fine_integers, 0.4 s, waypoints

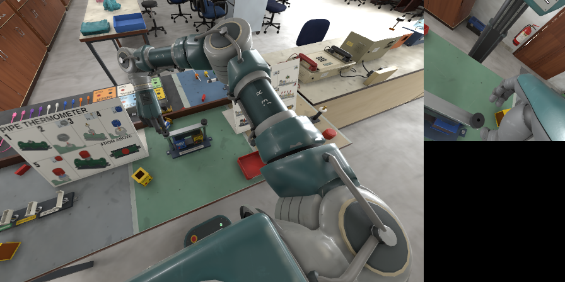R 524 6 222, 0 0 -100, -99 12 0, 43, tips 15 18 124, 23 76 125, 7 76 125, -10 40 66, -21 39 60. Base. Head -24 57. Camera 119 -30 657, 49 -22 -84, -41 -91 0
52447,554,22250,20800,-23527,56,4257,1525,1810,12410,2329,7584,12508,650,7550,12483,-978,4023,6640,-2141,3927,5978,0,0,0,-4198,10005

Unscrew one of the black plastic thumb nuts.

52461,615,21283,10307,-29709,-74,4303,1536,1778,12414,2327,7602,12510,649,7568,12488,-1045,3973,6628,-2084,3922,5898,-16,19,-2,-4195,10003
